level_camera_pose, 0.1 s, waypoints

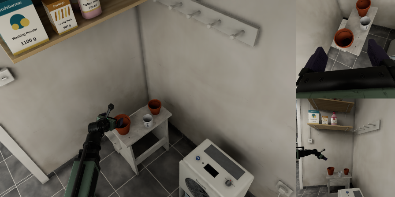R -294 1071 832, 24 60 76, 93 7 -35, 94. Base. Camera 1878, -7 74 67, 100 9 0
R426768458524560576593507465094 B500500500

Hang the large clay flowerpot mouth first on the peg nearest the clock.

R426777458525560576593508464094 B501500500
